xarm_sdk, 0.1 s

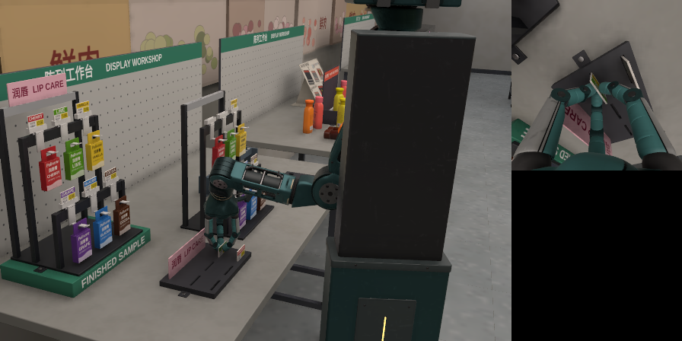R 206 369 39, 0 0 -100, -98 -18 0, 4, tips 0 -10 152, 11 6 154, -7 4 154. Base. Camera -1119 249 700, 95 2 -32, 3 -100 3
arm.set_servo_cartesian([206.3, 368.6, 39.4, -179.9, 0.1, -79.4])
arm.set_gripper_position(21)
arm.move_thumb(0.0, -9.6, 152.2)
arm.move_index(11.1, 6.4, 153.5)
arm.move_middle(-6.9, 4.0, 153.7)
base.move(0.0, 0.0, 0.0)

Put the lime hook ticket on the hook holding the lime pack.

arm.set_servo_cartesian([206.3, 368.7, 46.3, -179.9, 0.1, -79.4])
arm.set_gripper_position(0)
arm.move_thumb(0.0, 3.4, 146.2)
arm.move_index(-5.9, -3.6, 143.5)
arm.move_middle(6.1, -3.0, 143.7)
